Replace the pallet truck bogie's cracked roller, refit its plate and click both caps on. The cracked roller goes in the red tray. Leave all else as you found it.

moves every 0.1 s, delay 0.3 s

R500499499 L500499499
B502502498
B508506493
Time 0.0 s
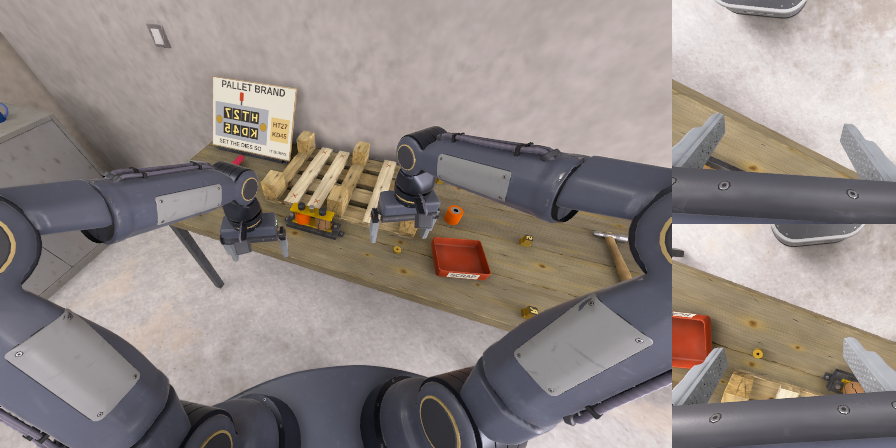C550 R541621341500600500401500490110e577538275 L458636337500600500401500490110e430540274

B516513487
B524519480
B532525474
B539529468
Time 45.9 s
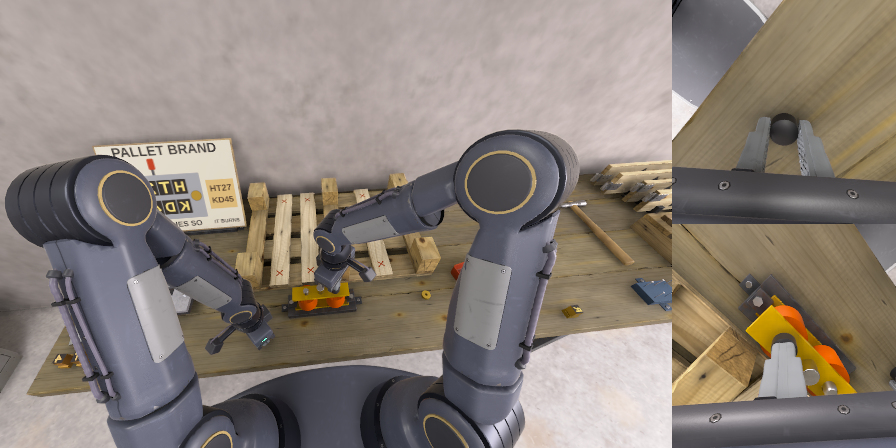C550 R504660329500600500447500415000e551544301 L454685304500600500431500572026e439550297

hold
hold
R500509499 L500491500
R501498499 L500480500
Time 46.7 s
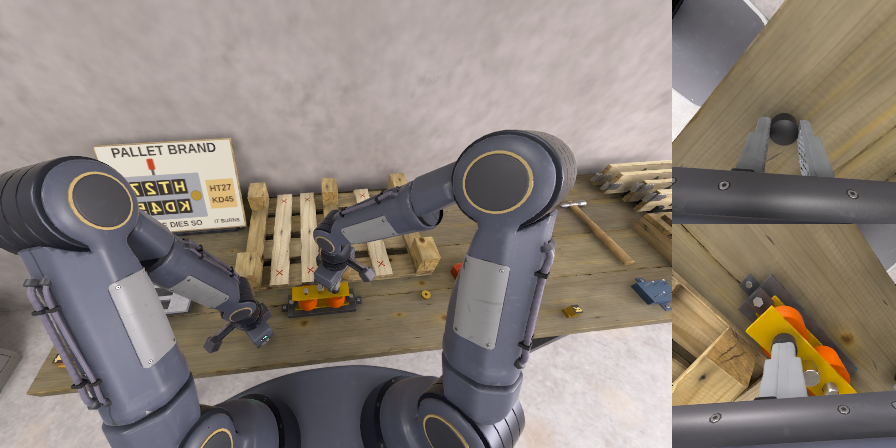C550 R504660329500600500447500415000e551544300 L454681304500600499431500572026e434548292

R544486489500500500540 L525462517
R546490488500500500540 L535476526
R546491487500500500527 L541488531
R542491488 L542496531
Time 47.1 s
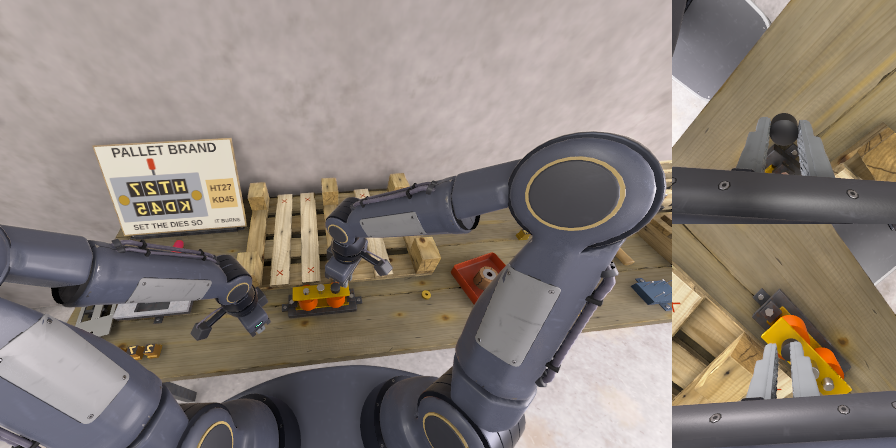C550 R513648326500600500447500415019e562539290 L456661306500600501431499572026e425540270

R532493490 L542500530
R522495493 L538503528
R511498496 L526508519
L513512510
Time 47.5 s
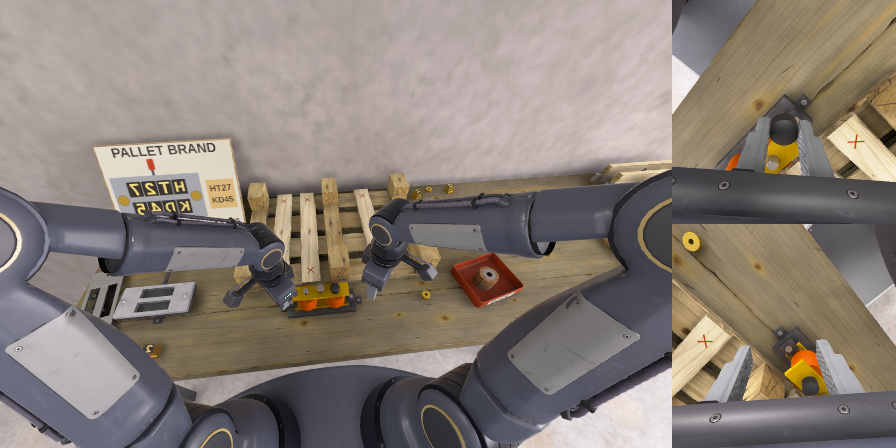C550 R532644321500600501447500415060e574537276 L472655318500600500431500572026e431542279

L504509503
R499499499
L499500499
hold
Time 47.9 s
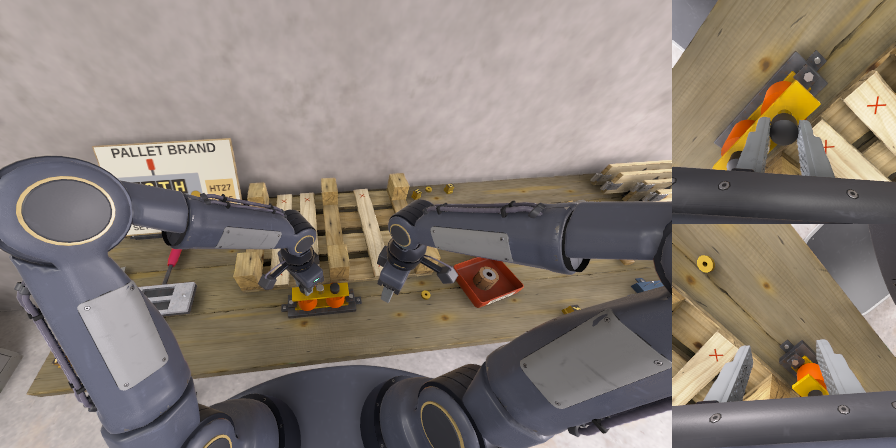C550 R538643319500600501447500415060e577537270 L484658327500600500431500572026e439546291

hold
hold
L499500498
hold
hold
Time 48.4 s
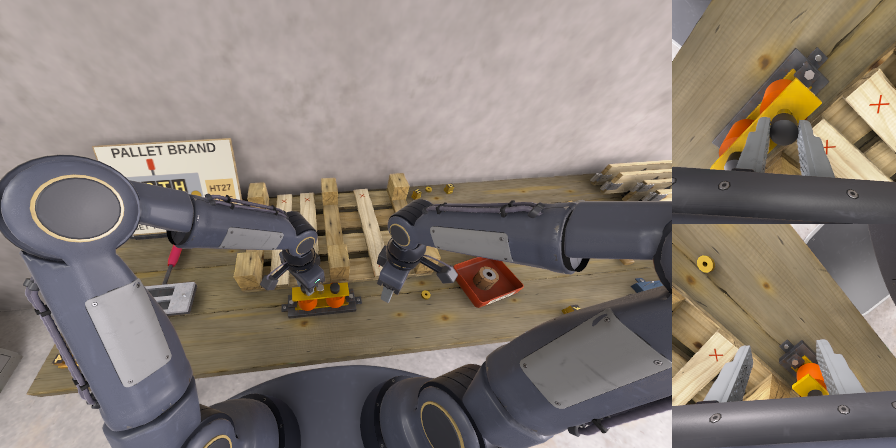C550 R538643319500600500447500415060e577537271 L484659327500600500431500572026e440546292

hold
L499502499
L499505499
L500506499
L500506500
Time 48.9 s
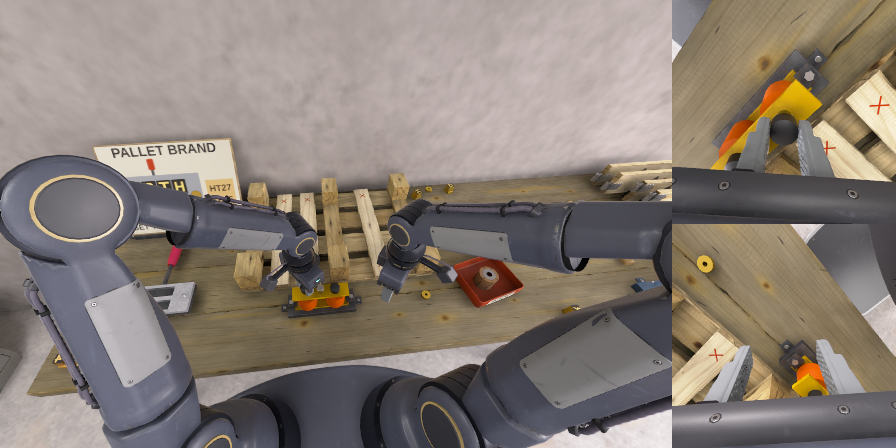C550 R538643319500600500447500415060e577537271 L484659327500600500431500572026e440546291

L500506499
L500506499
L500503499
hold
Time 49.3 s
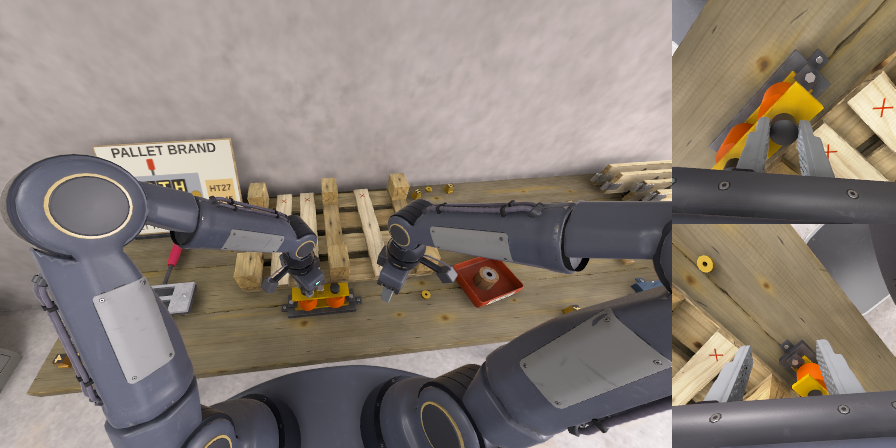C550 R538643320500600500447500415060e577537271 L484661327500600500431500572026e440547293

hold
L500500500500500500513
hold
hold
L499500499
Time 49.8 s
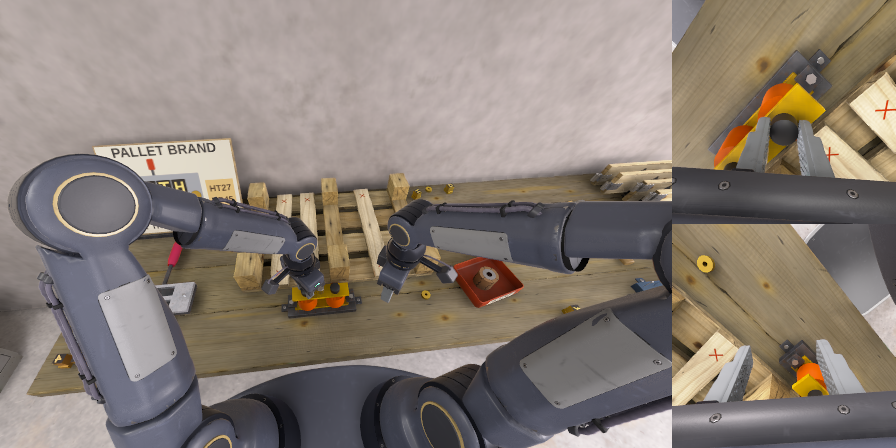C550 R538643320500600501447500415060e577537271 L484663327500600500431500572026e441548294

hold
L500500499
L500499499
L500494499
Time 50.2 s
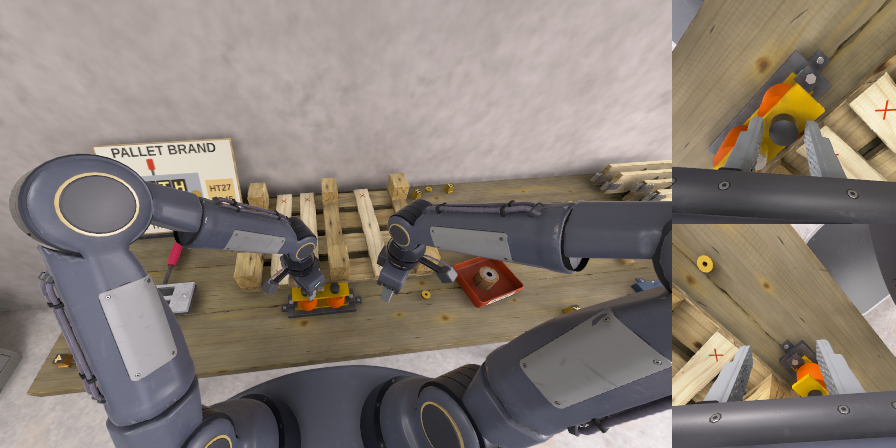C550 R538643319500600500447500415060e577537271 L484663327500600500431500572039e441548294

L500489499
L500488499
L499489499
L499493499
hold
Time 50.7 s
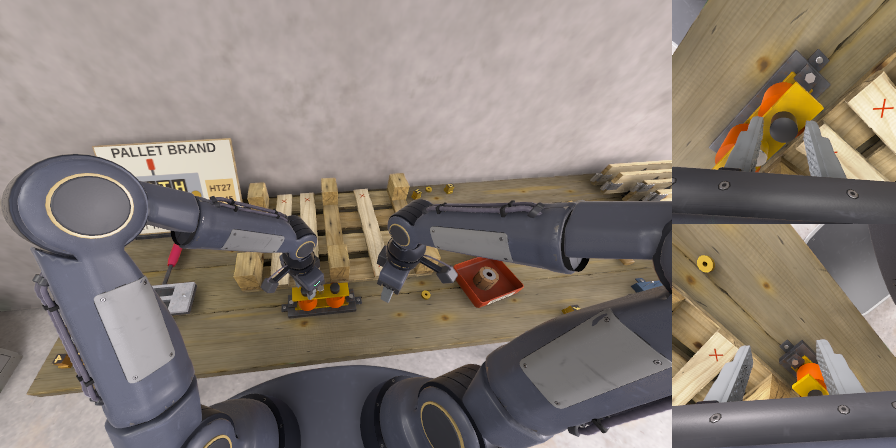C550 R538643319500600500447500415060e577537271 L484661327500600500431500572039e440547293

hold
L500500499500500500462
hold
hold
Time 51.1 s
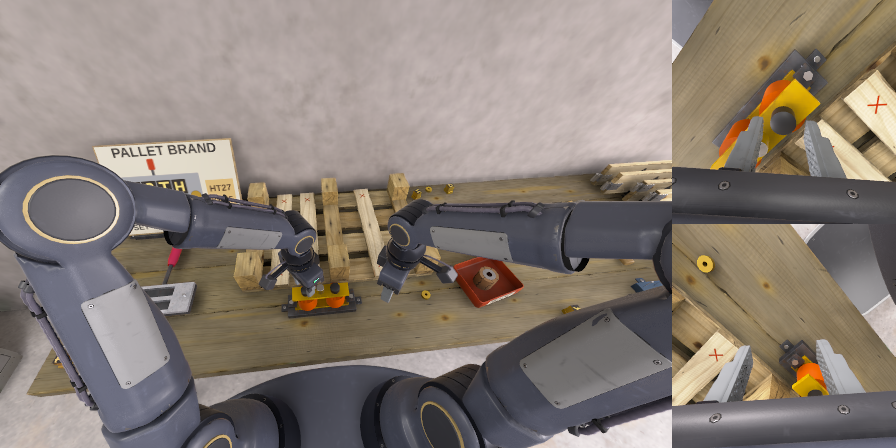C550 R538643319500600500447500415060e577537271 L484658327500600500431500572039e439546291

hold
hold
hold
L500500499
L500504499
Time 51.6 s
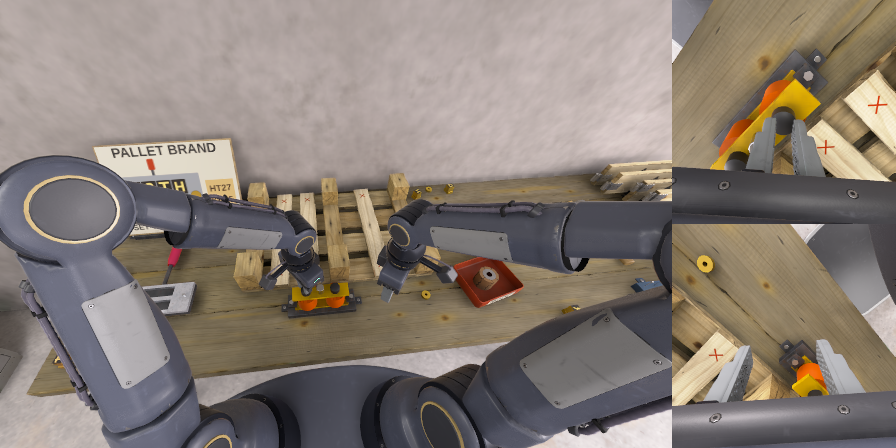C550 R538643319500600500447500415060e577537271 L484658327500600500431500572008e439546291

L500508499
L500510499
L500511499
L500514499
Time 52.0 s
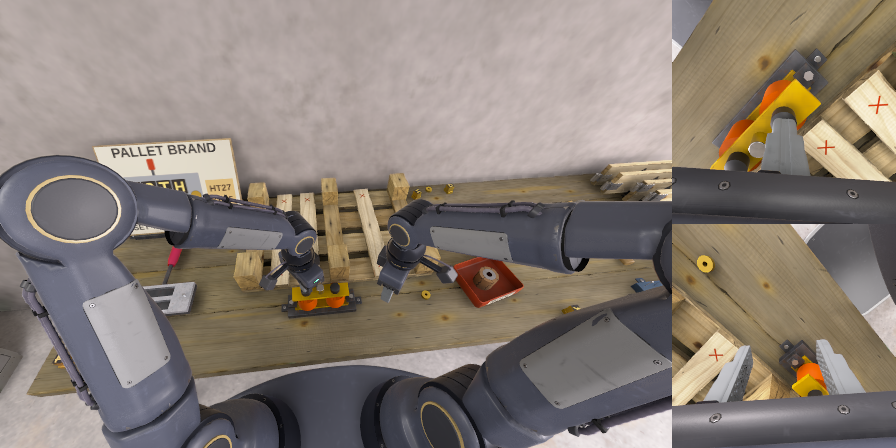C550 R538643320500600500447500415060e577537271 L484658327500600500431500572000e440546291

L500517499
hold
hold
L500509499
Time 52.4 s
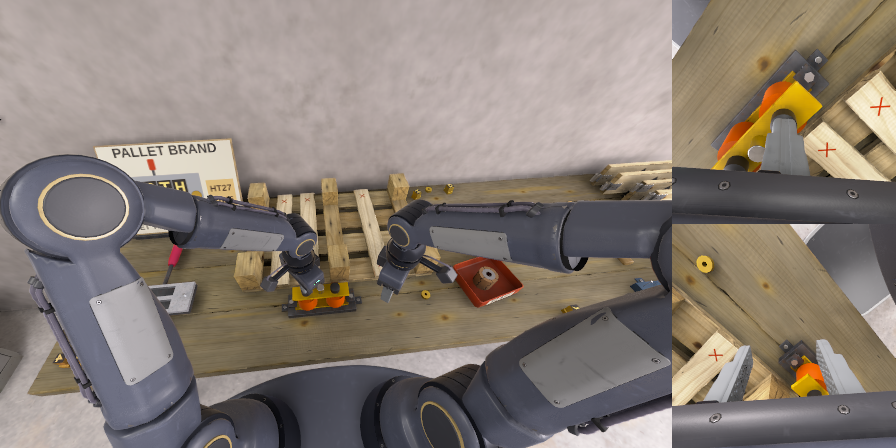C549 R538643320500600501447500415060e577537272 L484660327500600501431499572000e440547293

L499498499
L497483498
L492468495500500500540
R500499498500500500500 L480468488500500500540
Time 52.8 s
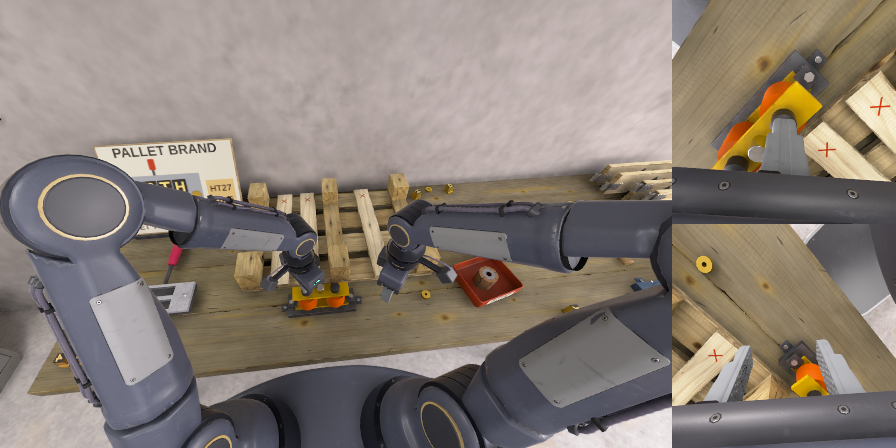C549 R538643320500600501447500415060e577537272 L484660327500600500431499572000e440547293

L468479482500500500540
L461487480500500500540
L458490479500500500540
L458491478500500500540
